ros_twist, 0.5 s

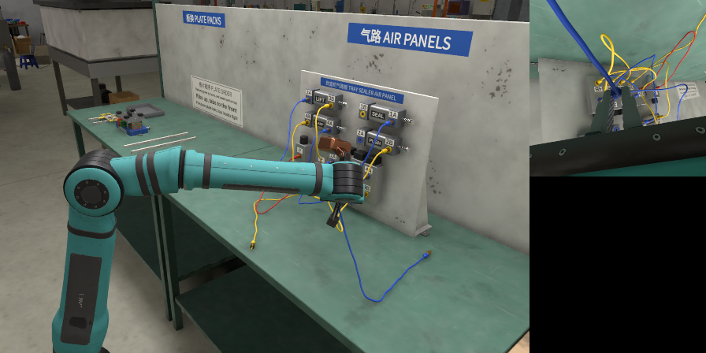R 812 39 1059, 34 72 -60, -90 43 1, 12. Base. Camera 318 -902 1597, 25 88 -41, 96 -28 0

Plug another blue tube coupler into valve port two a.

twist: {linear: {x: -0.012, y: 0.195, z: 0.102}, angular: {x: -0.01, y: 0.00, z: -0.63}}
gripper: {position: 0.000}
cmd_vel: {linear: {x: 0.000, y: 0.000}, angular: {z: 0.000}}
